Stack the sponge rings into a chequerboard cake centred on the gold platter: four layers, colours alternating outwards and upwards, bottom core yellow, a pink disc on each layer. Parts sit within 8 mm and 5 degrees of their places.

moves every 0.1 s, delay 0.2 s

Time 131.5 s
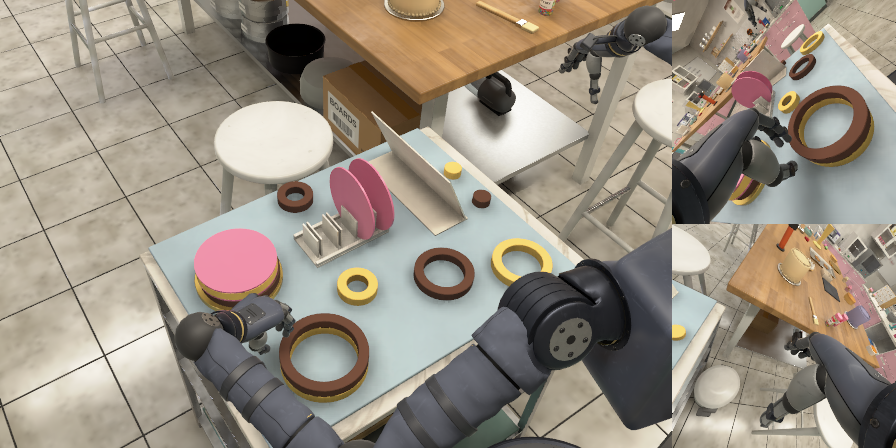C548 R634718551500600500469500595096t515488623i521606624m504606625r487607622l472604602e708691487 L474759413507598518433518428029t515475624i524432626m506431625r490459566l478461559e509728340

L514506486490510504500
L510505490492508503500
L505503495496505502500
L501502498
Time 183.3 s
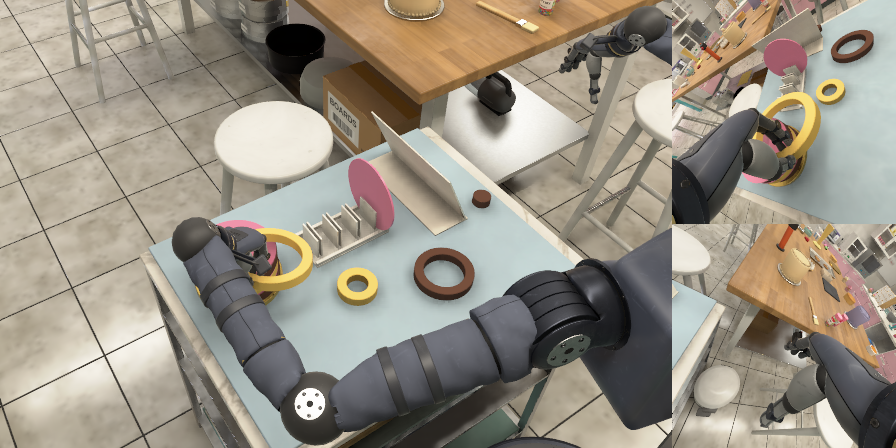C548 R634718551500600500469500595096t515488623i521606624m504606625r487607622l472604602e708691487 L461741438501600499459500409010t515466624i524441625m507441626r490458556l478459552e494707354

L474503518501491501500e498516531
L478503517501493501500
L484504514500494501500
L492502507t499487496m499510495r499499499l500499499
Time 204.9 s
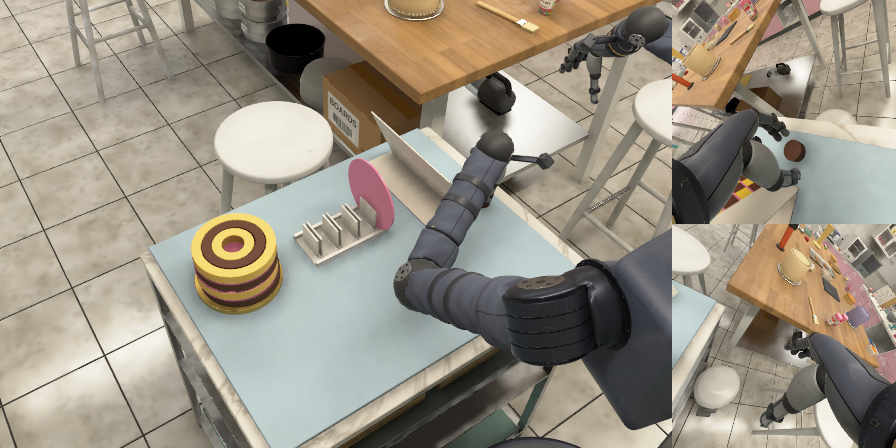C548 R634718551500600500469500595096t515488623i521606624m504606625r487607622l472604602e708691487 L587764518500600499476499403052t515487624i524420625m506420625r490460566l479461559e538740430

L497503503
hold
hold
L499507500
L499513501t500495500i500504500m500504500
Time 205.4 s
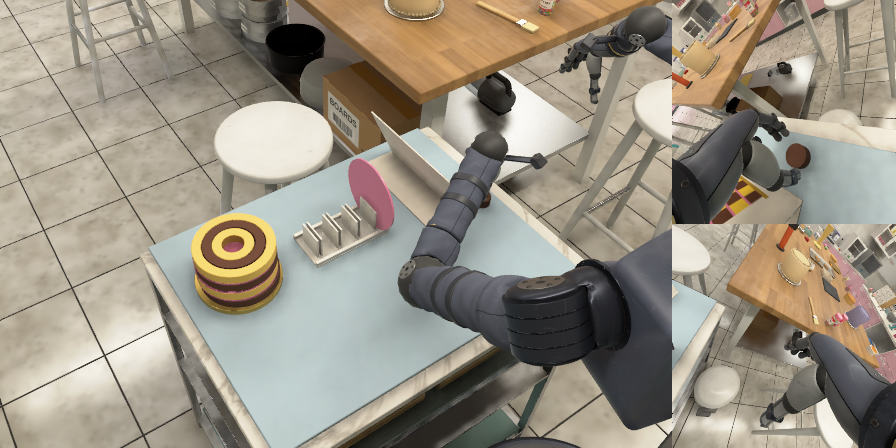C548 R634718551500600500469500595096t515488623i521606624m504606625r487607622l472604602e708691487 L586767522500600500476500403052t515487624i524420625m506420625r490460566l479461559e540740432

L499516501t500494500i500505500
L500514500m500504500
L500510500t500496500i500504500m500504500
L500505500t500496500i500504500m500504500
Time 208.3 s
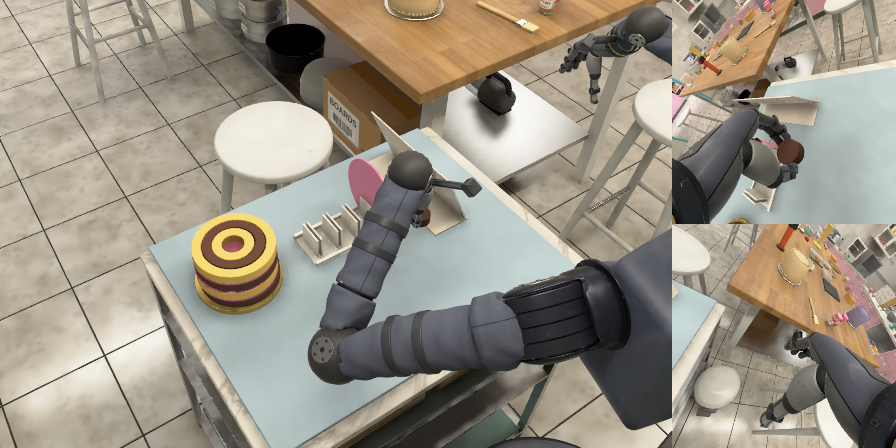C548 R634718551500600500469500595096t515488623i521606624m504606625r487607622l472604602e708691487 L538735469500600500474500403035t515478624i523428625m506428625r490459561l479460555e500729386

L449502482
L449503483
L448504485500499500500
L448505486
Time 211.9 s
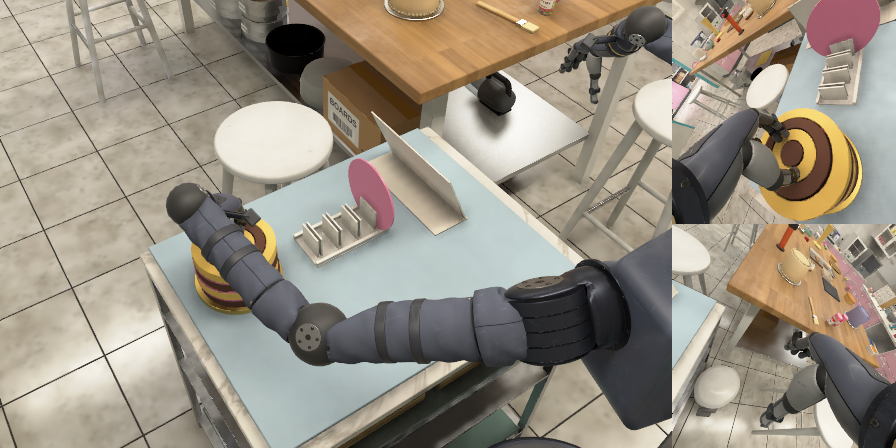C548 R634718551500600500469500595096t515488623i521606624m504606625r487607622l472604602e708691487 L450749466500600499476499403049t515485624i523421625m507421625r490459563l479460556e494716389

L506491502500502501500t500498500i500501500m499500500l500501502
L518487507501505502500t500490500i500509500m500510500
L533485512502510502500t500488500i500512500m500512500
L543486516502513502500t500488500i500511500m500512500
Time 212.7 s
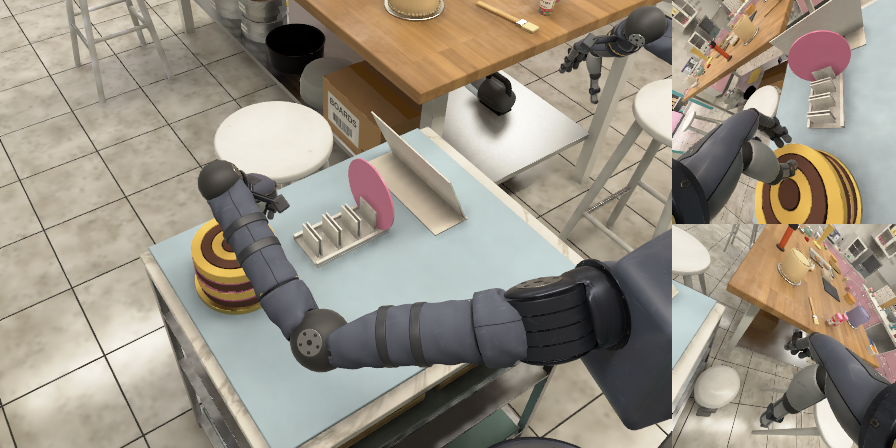C548 R634718551500600500469500595096t515488623i521606624m504606625r487607622l472604602e708691487 L467741473496600503459501409024t515473624i523434625m506433625r490460566l479461559e495718387

L546490520502513502500t500497500i500503500m500503500r500499498l500500498
L546490521502514502500t500499500i501500500m500501500r500500501l500500501
L545490522503513502500t500497499i500502499m500502499r500500499l500500499
L545491523503513503500t500501500i500499500m500499500r500500501l500500501
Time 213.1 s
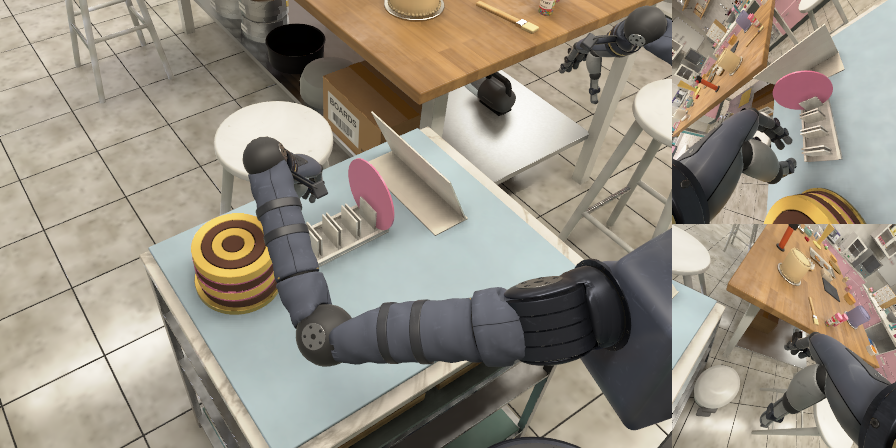C548 R634718551500600500469500595096t515488623i521606624m504606625r487607622l472604602e708691487 L485737480492599507444501417020t515471624i523435625m506436625r490460566l479461559e497721392

L545492524502513503500t500497499i499502500m500501500r500500499l501500500
L544493525502513502500i500501500r500500498l501500498
L542494525502513502500r500500497
L534495521502511502500l500500497
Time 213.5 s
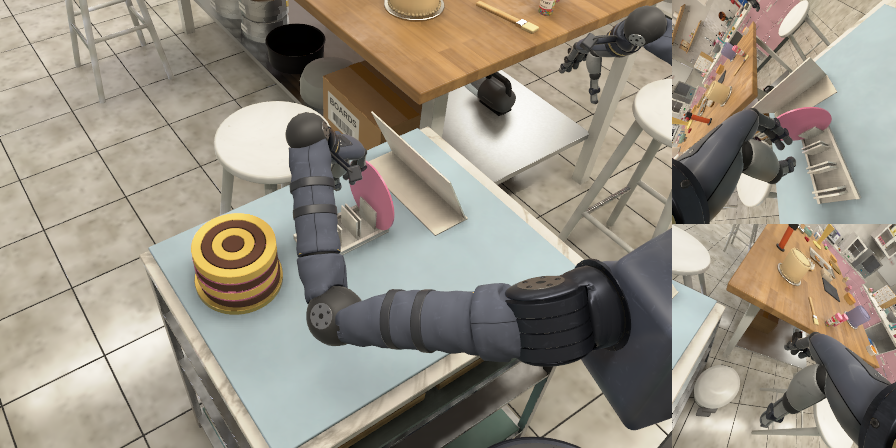C548 R634718551500600500469500595096t515488623i521606624m504606625r487607622l472604602e708691487 L505733490490599512428501430017t515469624i524436625m506437625r490460565l478461559e501722403

L523497515502507502500t500499500r500499498l500499498
L512499509501504501500
Lr499499499
Lm500501500
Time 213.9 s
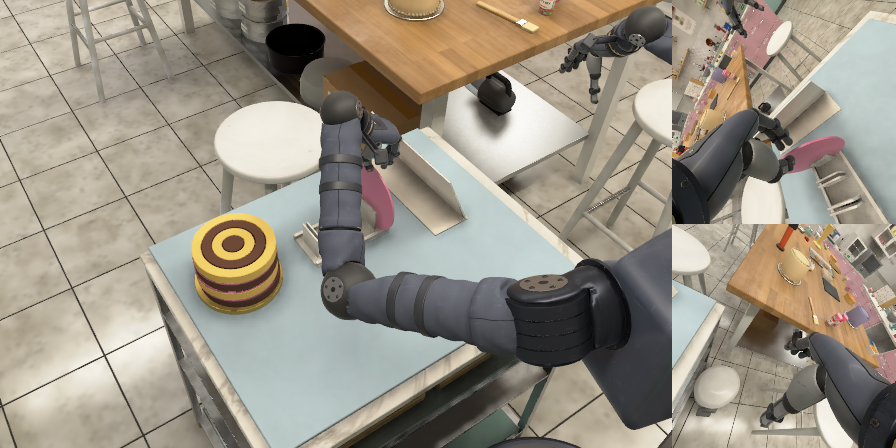C548 R634718551500600500469500595096t515488623i521606624m504606625r487607622l472604602e708691487 L522731501488598517417500444014t515466623i524438625m506438625r490460562l479460556e506722414

Lt500504501i500498500m500499500r500501505l500501504
Lt500499500i499500500m500501500r500501504l500501503
L499505501t500495499i499503500m500503499r500500501l500500501
L498514502t501489497i499505499m500505498r500500497l501500497
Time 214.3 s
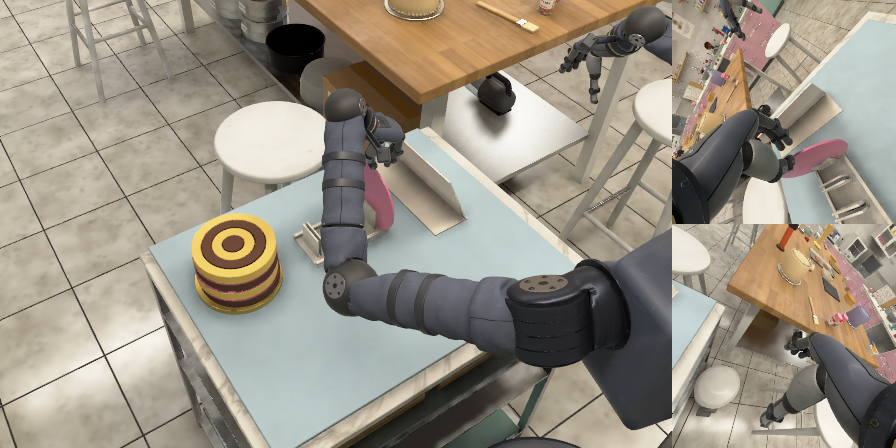C548 R634718551500600500469500595096t515488623i521606624m504606625r487607622l472604602e708691487 L523731501488598517416500446014t515467623i524438625m506438625r490459562l479460556e507722415

L498519503t500499501i501503501m500504501r500500501l500500502
L498520503t500502502i501502501
L498516503t499503502i501502501m500502501r500500503
L499510502t500498501i500505500m500505500
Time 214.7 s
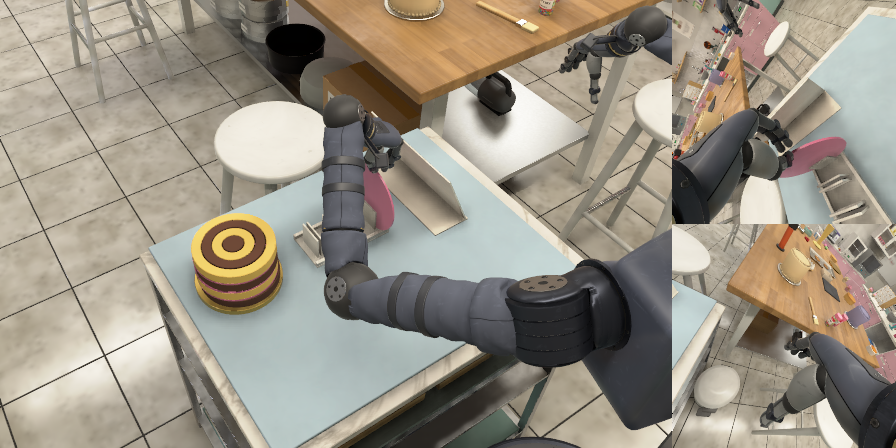C548 R634718551500600500469500595096t515488623i521606624m504606625r487607622l472604602e708691487 L522735502489598517416500445004t516460622i523441625m506442624r490460563l479461557e508724414

L499504501t500496500i500506500m500505500
Lt500495500i500506500m500505500
Lt500497499i500501499m500501499
Lt501491497i499503498m500503498r500500498l501500498
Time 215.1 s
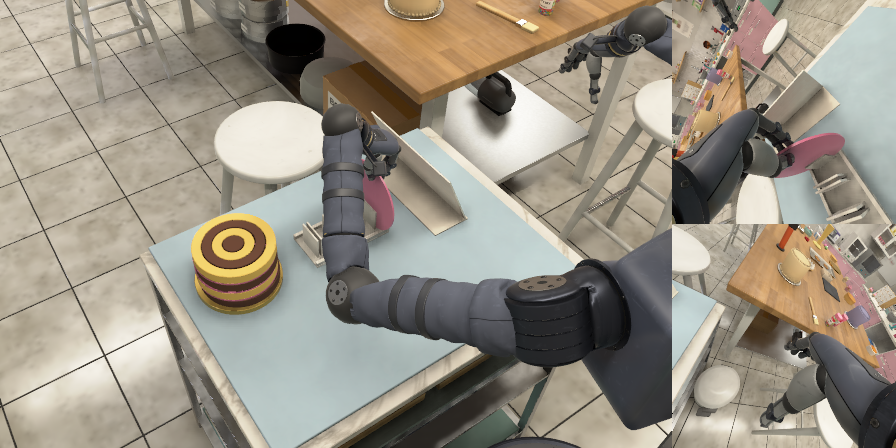C548 R634718551500600500469500595096t515488623i521606624m504606625r487607622l472604602e708691487 L522740503489598517416500446002t515462625i524445626m506446626r490460566l478461560e508725414

Lt501486494i498505497m499505496r500500497
L500495500t501486494m499506496l501500497
L500486500t501486495i498507498m499507497r500500497
L500472500r500500497l501500497
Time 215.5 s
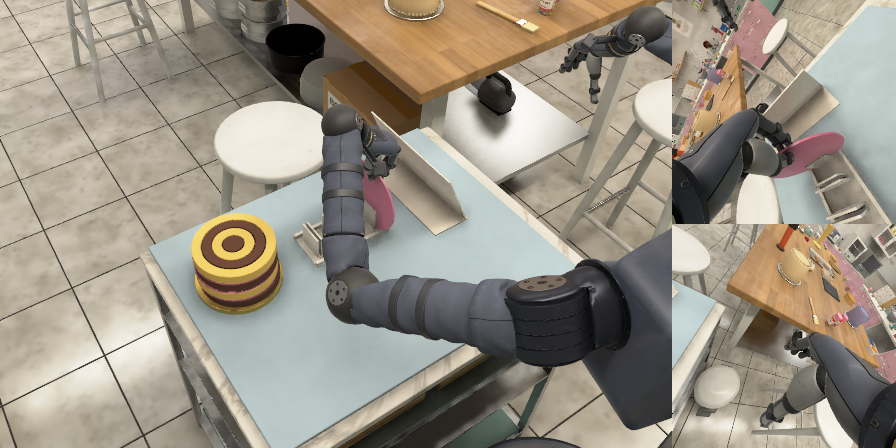C548 R634718551500600500469500595096t515488623i521606624m504606625r487607622l472604602e708691487 L522740503489598517416500445000t515461624i524446625m507446625r490460565l479461559e508725414

L501460499r500500497
L498460497502497499500r500500497l500500498
L493469495505492499500r500500497l500500498
L488480492506487499500
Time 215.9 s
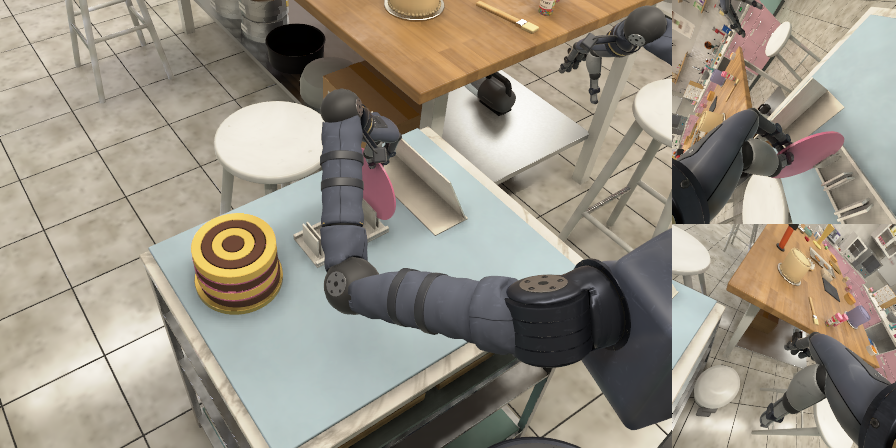C548 R634718551500600500469500595096t515488623i521606624m504606625r487607622l472604602e708691487 L522730503489598517416500445000t515461624i523446626m506447625r490460561l479460555e507720417

L484486489507484499500r500499498l500499498
L482490488508483499500
L482492487508484499500
L481493487508484499500t501487495i499507497r499499499l500499499
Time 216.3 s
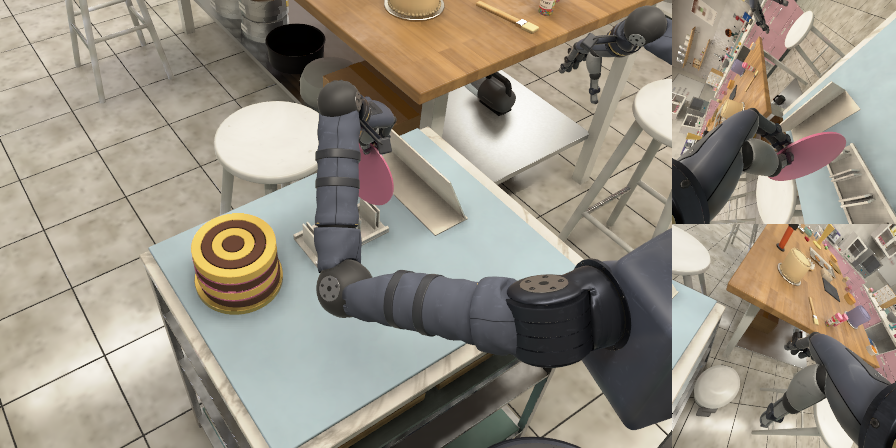C548 R634718551500600500469500595096t515488623i521606624m504606625r487607622l472604602e708691487 L517719500487596523427506432000t515460624i523446626m506447625r490460558l479460553e504720411

L481493487508483499500
L481494487508483499500
L481495487509484499500m500507496r500499499l500499499
L481496487509484499500
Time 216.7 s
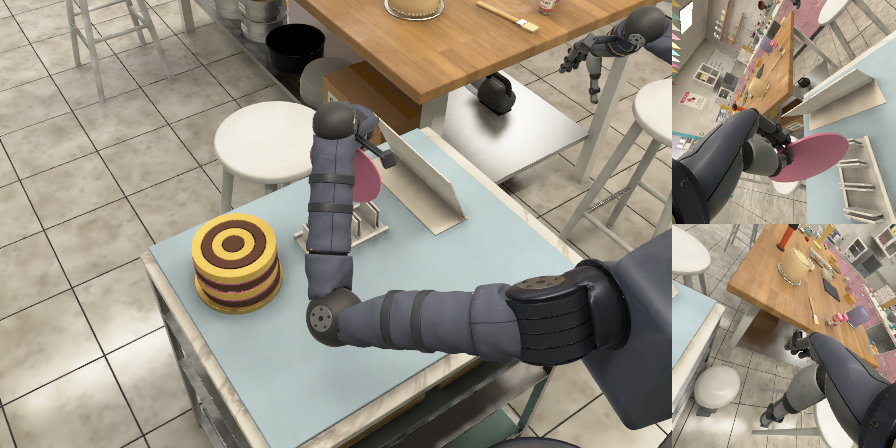C548 R634718551500600500469500595096t515488623i521606624m504606625r487607622l472604602e708691487 L508716495481593531447517417000t515460624i523446625m506446625r490459557l478459552e500722400

L480496487508484499500
L480496487508484499500
L480497487508483499500
L481497487508483499500
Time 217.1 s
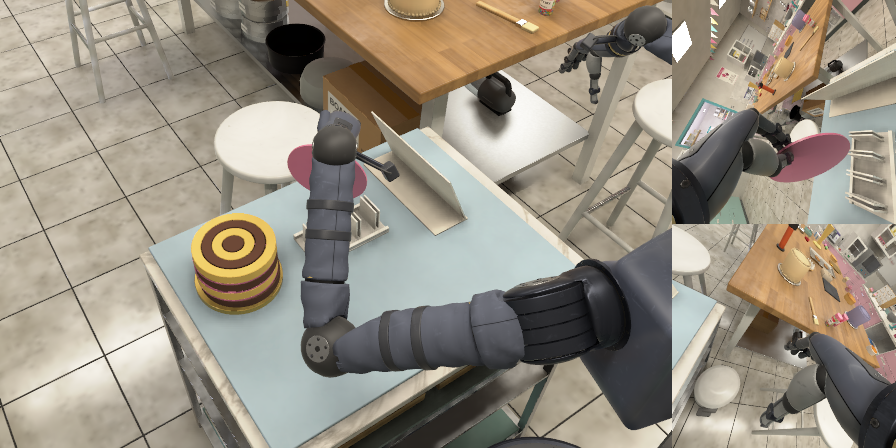C548 R634718551500600500469500595096t515488623i521606624m504606625r487607622l472604602e708691487 L499714490475589537468529410000t515461624i523447625m506447625r490458556l478458551e499725388

L481497488508484499500
L481497488508484499500
L481498488508483499500
L480498487508483499500
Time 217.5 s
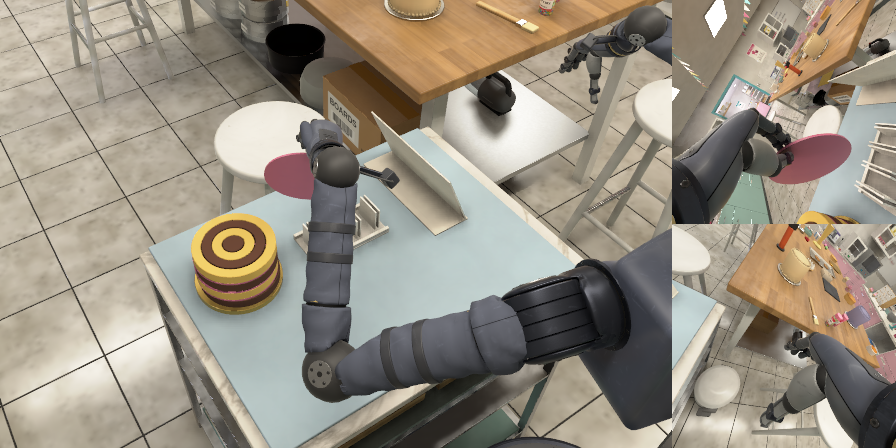C548 R634718551500600500469500595096t515488623i521606624m504606625r487607622l472604602e708691487 L492713485468586541489539409000t515460624i523447625m506446625r490458556l478458551e500729380

L480498487508484499500
L480498488507484499500
L481498488507483499500
L481498487508483499500
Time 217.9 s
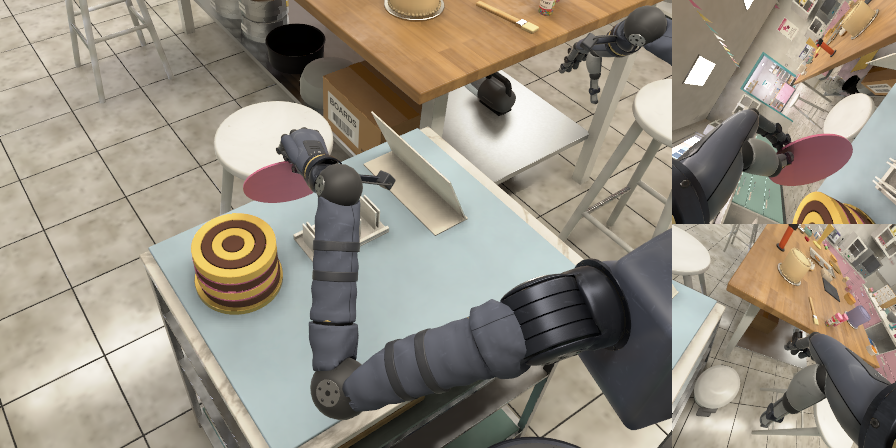C548 R634718551500600500469500595096t515488623i521606624m504606625r487607622l472604602e708691487 L481712479459581542515552416000t515460624i524446625m506446625r490458556l478458551e503734376

L481499487508483499500
L481499488508483499500
L480498488508483499500
L480498488508483499500
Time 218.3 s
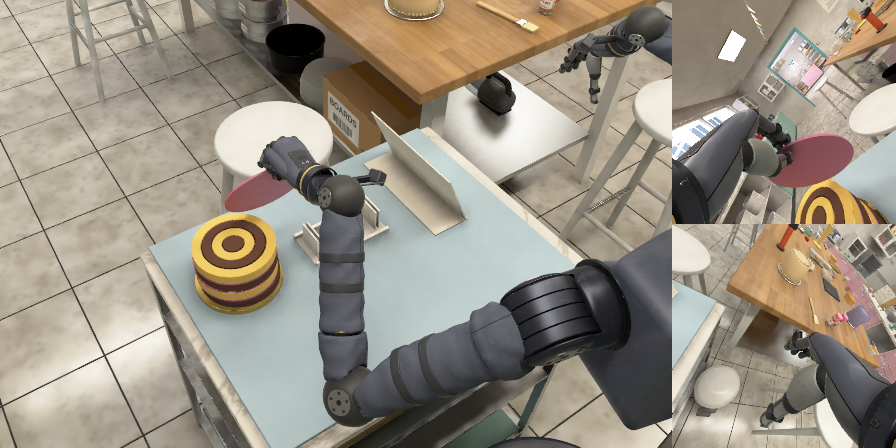C548 R634718551500600500469500595096t515488623i521606624m504606625r487607622l472604602e708691487 L473711474451578540534559427000t515460624i524446625m506446625r490458556l478458551e508741376

L481499489508484500500
L481499489508484500500
L481499488508483499500
L483499490507484499500
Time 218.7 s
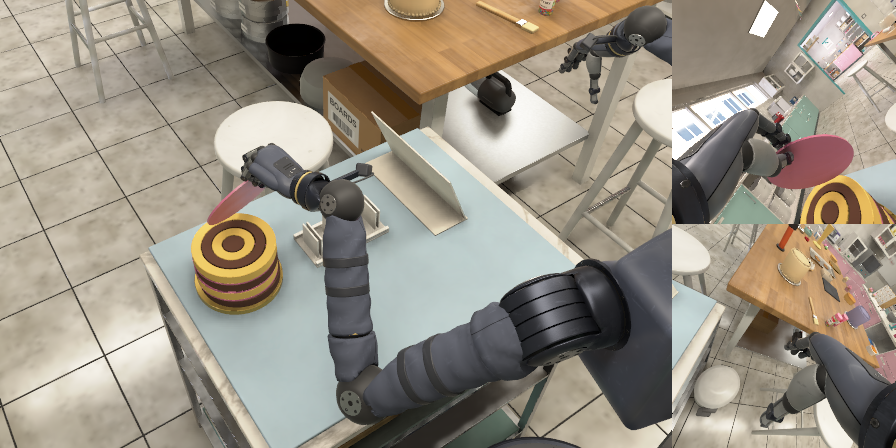C548 R634718551500600500469500595096t515488623i521606624m504606625r487607622l472604602e708691487 L464711469443574536552566445000t515460624i524446625m506446625r490458556l478458551e513746380

L486499492506487499500
L491499495504492500500
L497499497501496500500
hold
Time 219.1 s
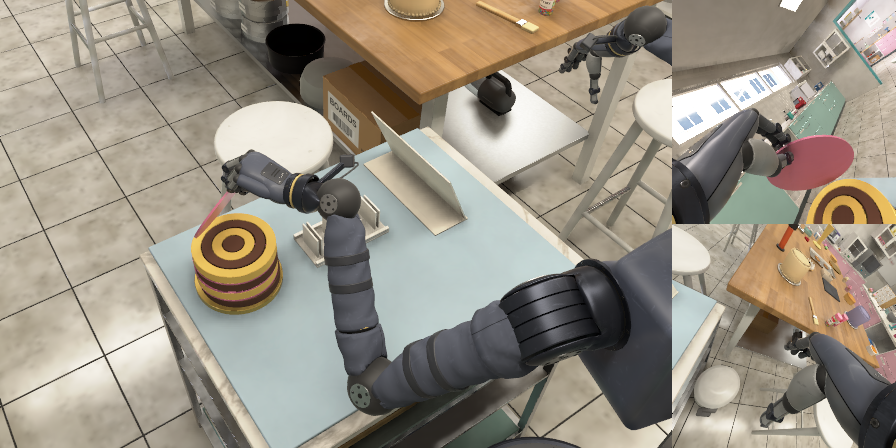C548 R634718551500600500469500595096t515488623i521606624m504606625r487607622l472604602e708691487 L456710464437571530563570467000t515460624i524446625m506446625r490458556l478458551e517749386

hold
L500502501
L500511501t502488496i499506498m499508496r500499500
L500519501
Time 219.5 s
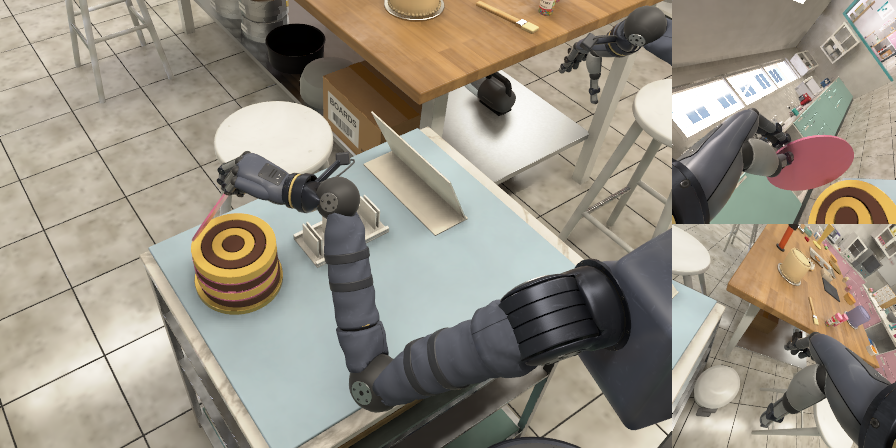C548 R634718551500600500469500595096t515488623i521606624m504606625r487607622l472604602e708691487 L454710463435571528565570472000t515460624i524446625m506446625r490458556l478458551e518749387

L500518500
L501512499
L501505499
hold
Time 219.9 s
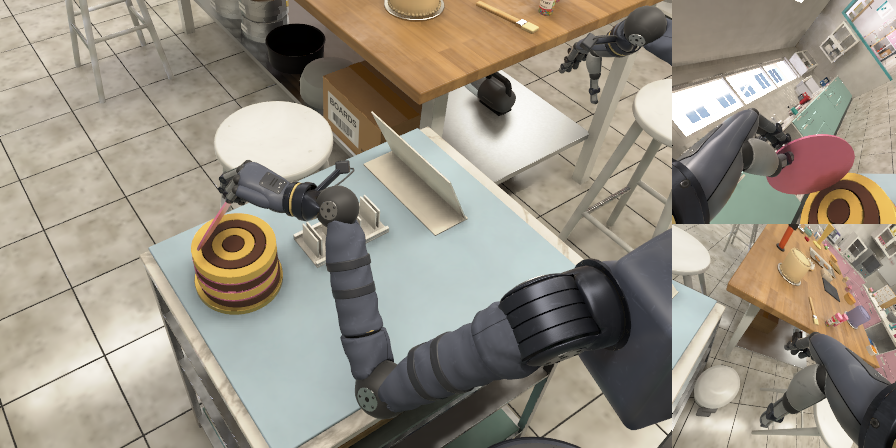C548 R634718551500600500469500595096t515488623i521606624m504606625r487607622l472604602e708691487 L454716464436571528565570471000t515460624i524446626m506446625r490457556l478458551e521752385

hold
L511507495
L522515491t501491497i499505498m500506497
L528524488t501493498i499504498
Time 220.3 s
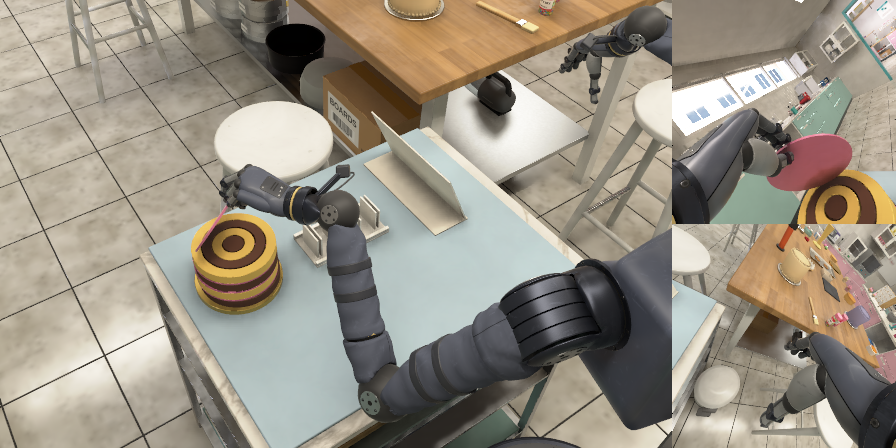C548 R634718551500600500469500595096t515488623i521606624m504606625r487607622l472604602e708691487 L454718464435571528565570471000t515460624i524446626m506447625r490457556l478458551e521753384

L529532488m500505497e528517475
L526539489t500493498i499503499e530516472
L521541491t500495499i499502500m500503499
L515540494t500498499i500501500m500501500
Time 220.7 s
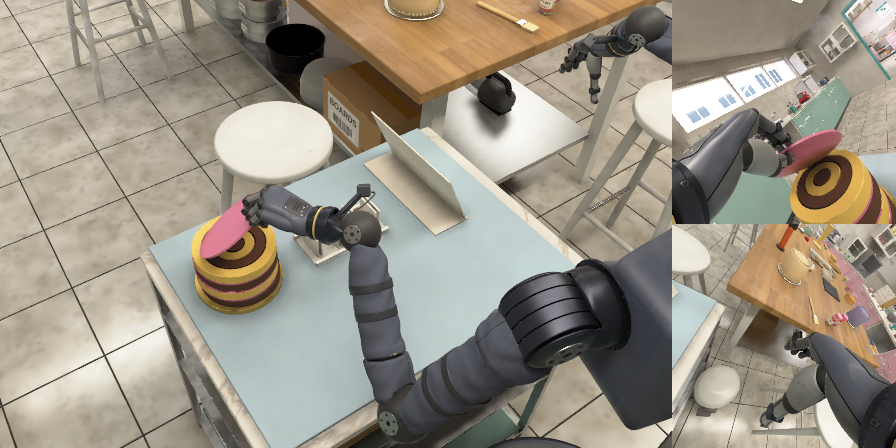C548 R634718551500600500469500595096t515488623i521606624m504606625r487607622l472604602e708691487 L464726459435571528565571472000t515461624i524446625m506447625r490457556l478458551e531760376

L510537496t500499499i500499500m500499500
L506529497t500499499i500497500m500498500
L503520499t500498499i500496500m500498500
L501510500t500499499i500495500m500497500
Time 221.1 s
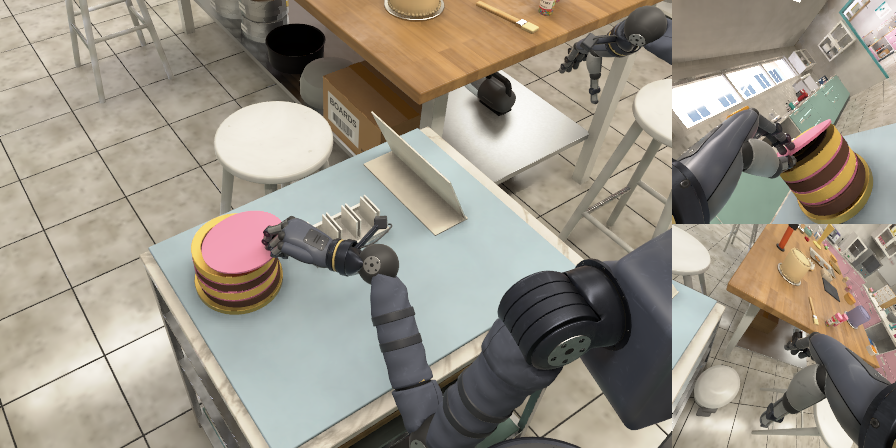C548 R634718551500600500469500595096t515488623i521606624m504606625r487607622l472604602e708691487 L472745456435570528565571472007t515468626i524446625m507445625r490457556l478458551e544765367

Lt500500499i500493500m499494500r500500503l501502502
Lt500500498i500495500m499494499r500501504l500501503
Li500498500m499496500r500502507l500501504
Lm500499500l500501503
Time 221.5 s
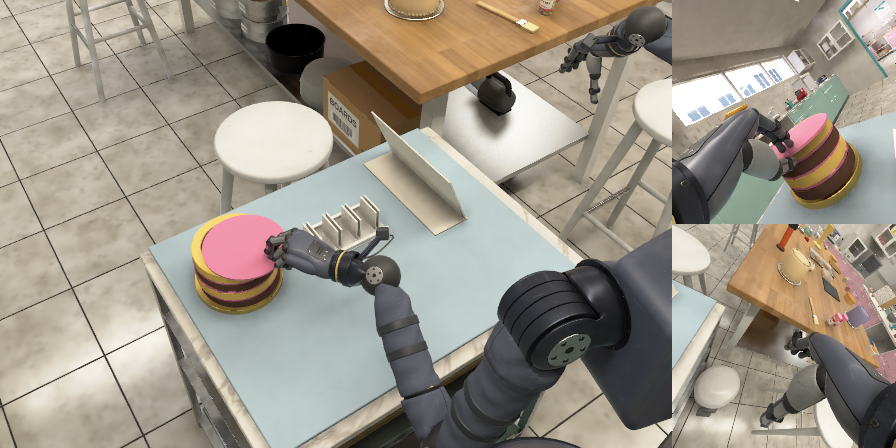C548 R634718551500600500469500595096t515488623i521606624m504606625r487607622l472604602e708691487 L473750455435571528565571472013t515469625i524440625m507441625r490457557l478458551e547766365

Lr500500503l501503504
Lm500501500r500500502l501502503
L500499500m500501500r500500502l501501503
hold
